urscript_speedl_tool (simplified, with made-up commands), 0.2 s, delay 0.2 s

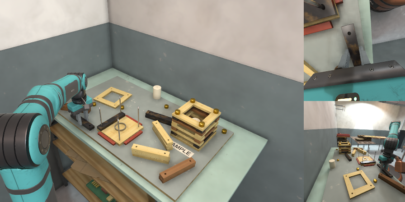R -326 752 911, 0 100 0, -65 0 -76, 28. Base. Camera 789, 1 57 82, 100 -2 0

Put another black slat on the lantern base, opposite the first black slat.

speedl(in_tool([0.035, -0.010, -0.222, 0.00, 0.00, 0.21]), a=5)
rq_move(203)
set_base([0.000, 0.000, 0.00])
